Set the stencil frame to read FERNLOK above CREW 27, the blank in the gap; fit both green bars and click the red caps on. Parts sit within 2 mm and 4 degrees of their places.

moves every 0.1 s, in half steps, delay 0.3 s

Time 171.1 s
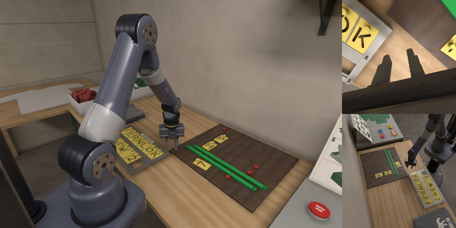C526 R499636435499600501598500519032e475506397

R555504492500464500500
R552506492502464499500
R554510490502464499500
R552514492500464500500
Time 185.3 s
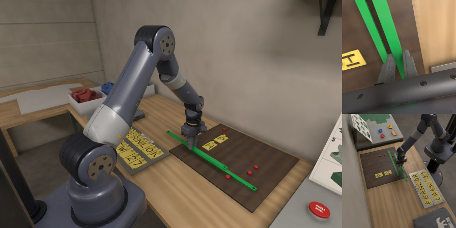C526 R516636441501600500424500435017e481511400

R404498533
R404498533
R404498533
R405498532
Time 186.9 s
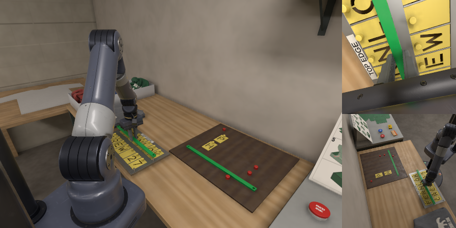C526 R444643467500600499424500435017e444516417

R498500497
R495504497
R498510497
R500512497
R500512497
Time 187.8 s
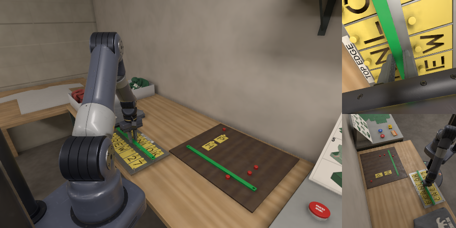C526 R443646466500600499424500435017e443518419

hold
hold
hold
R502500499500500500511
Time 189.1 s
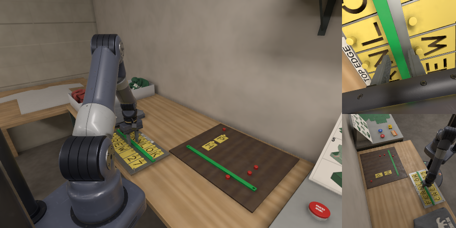C526 R443646466500600500424500435034e443517418

R594478461
R598488460
R597494458
R597498458
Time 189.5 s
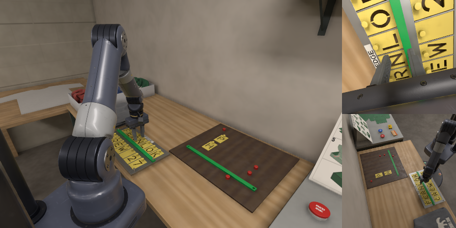C526 R457637461500600500424500435034e453510410

R596498459
R597500458
R596500459
R596500459
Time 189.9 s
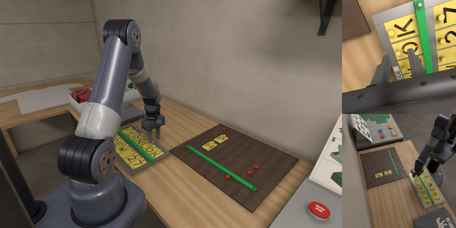C526 R479636452500600500424500435034e465508405

R596498459
R598498460
R596498459
R596500459
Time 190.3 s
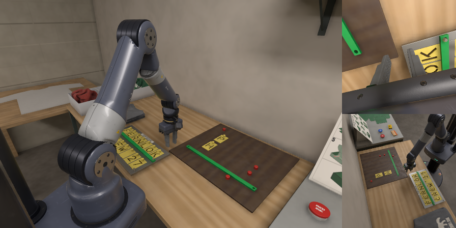C526 R500636443500600500424500435034e476509401

R597502458
R596504459
R594508461
R591516463
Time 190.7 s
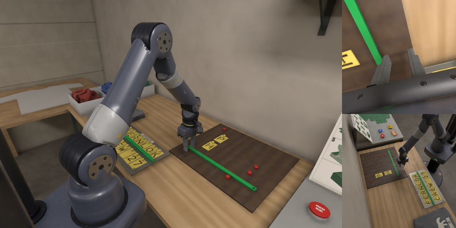C526 R522636435500600500424500435034e488512395

R579526465
R551532477
R521532491
R505520496
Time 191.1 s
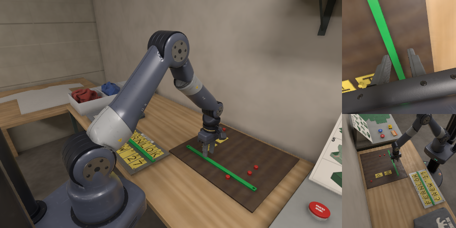C526 R543639427500600500424500435034e500519391

hold
hold
hold
hold
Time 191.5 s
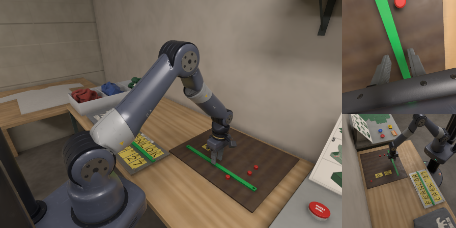C526 R548644424500600499424500435034e503523392

hold
R497498500
hold
R497500500
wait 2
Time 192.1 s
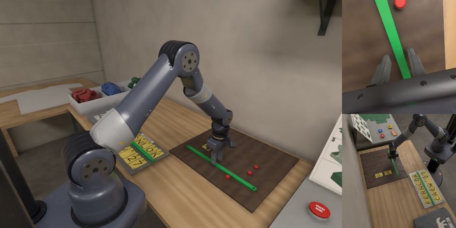C526 R548644425501600499424500435034e502523392

hold
R500508500
R500520500
R500524500
R500518500
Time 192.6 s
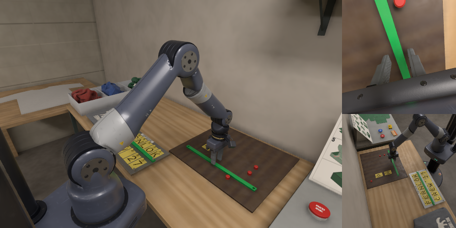C526 R548645425501600499424500435034e503523392

R500510500
hold
hold
R499498498500500500474
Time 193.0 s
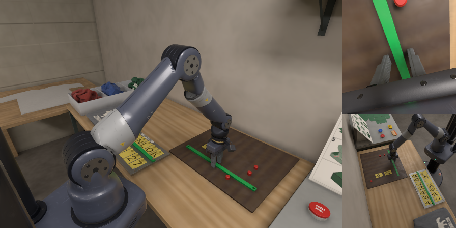C526 R548650425500600499424500435034e504526394

hold
hold
hold
hold
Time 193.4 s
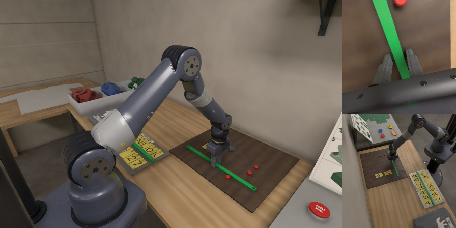C526 R548650425500600499424500435020e504526394

hold
R499496498
R499480498
R493458501
R467444506
R438442512
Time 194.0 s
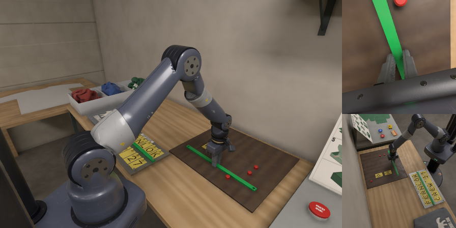C526 R548649425500600499424500435017e504525393

R413456516
R401474518
R395486520
R395492520
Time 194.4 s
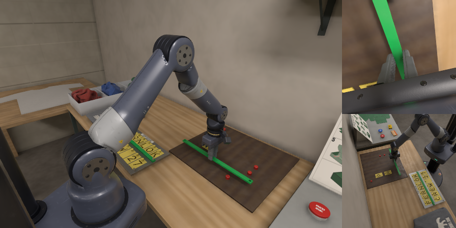C526 R538638427501600499424500435017e494515392

R397496518
R395498520
R397498521
R397498521
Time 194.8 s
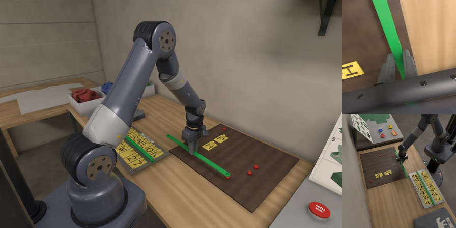C526 R515636431501600499424500435017e481508395

R395498520
R395498520
R395498520
R395498520
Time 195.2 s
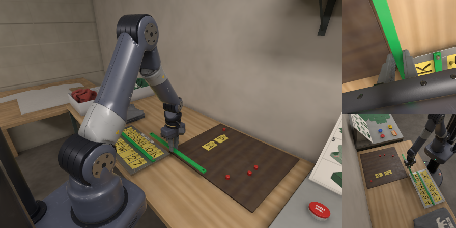C526 R492636436501600499424500435017e469505398

R395498520
R397498518
R397498521
R398500520
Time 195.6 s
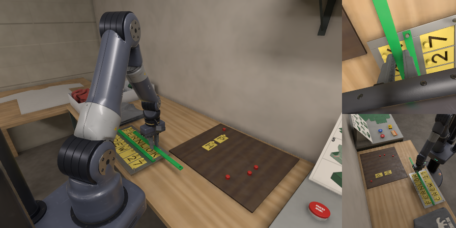C526 R469636440501600499424500435017e456503402

R397502521
R397504521
R401510520
R411518517
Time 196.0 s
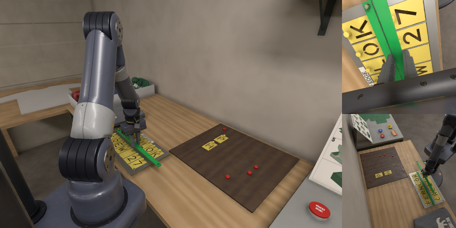C526 R446636445501600499424500435017e443504404

R443526512
R475530504
R493520501
hold
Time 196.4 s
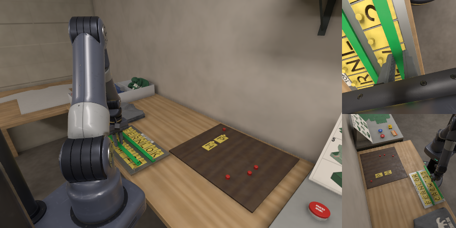C526 R424640449501600499424500435017e432508408

hold
hold
hold
hold
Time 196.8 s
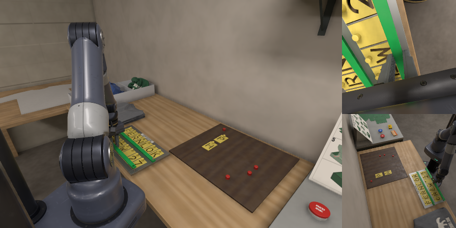C526 R423643449500600499424500435017e431510410

R505498496
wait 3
R500502500
R501506502
R501508502
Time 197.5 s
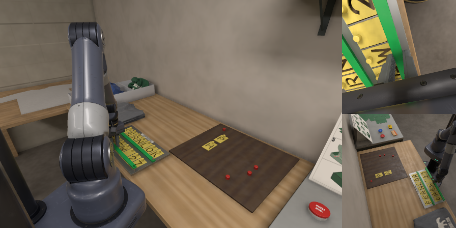C526 R424643449500600499424500435017e431510410

R500508500
R500510497
R502512499
R502514499
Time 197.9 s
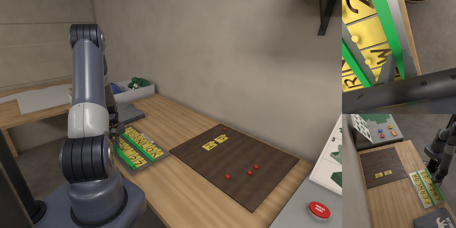C526 R423645450500600499424499435017e431512412

R502514499
R502508499
hold
hold
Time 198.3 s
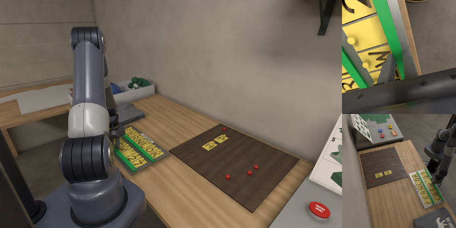C526 R423648450500600499424500435017e431514414

R502500499500500500511
hold
hold
hold
R500488497502500499506
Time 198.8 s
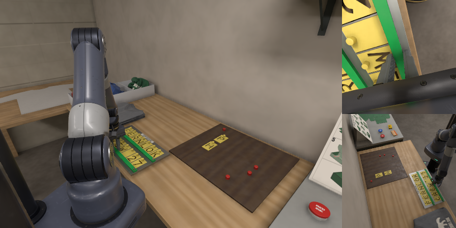C526 R423649450500600499424500435027e431514414

R502470499
R519454495500494500500
R552446489498486501500
R579454483500480500500
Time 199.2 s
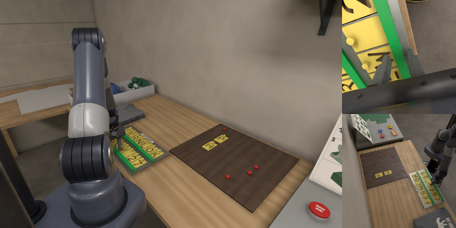C526 R423647450501600500424500435034e431512412

R595470481500476500500
R602484480500474500500
R602492480500472500500
R603496479500472500500
